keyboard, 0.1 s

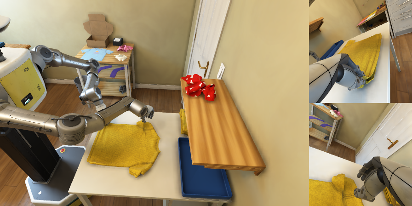R -29 809 770, 2 100 5, 42 -6 91, 32, tips 15 26 134, 25 75 135, 6 75 135, -11 75 131. L -324 889 783, 3 100 -3, -63 4 78, 0, tips 18 -46 134, 26 -56 136, 5 -55 135, -11 -52 132. Base. Camera 1697, 2 65 76, 100 -4 0

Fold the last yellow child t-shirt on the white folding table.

L> a5 s2 B 5 2 0.0
